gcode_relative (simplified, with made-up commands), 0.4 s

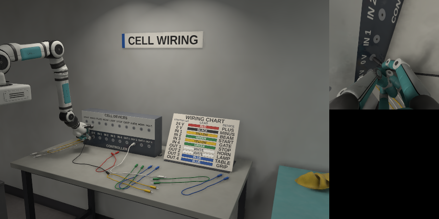R 656 -4 76, 67 -4 -74, -57 62 -54, 16, tips 0 28 98, 6 -3 142, -7 -11 122, -4 4 143, -26 -8 109. Base. Camera -720 -1227 643, 89 42 -20, 43 -90 1

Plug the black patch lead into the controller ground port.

G91 G1 X10.1 Y-0.8 Z2.1 A0.0 B0.0 C0.0 S15.5
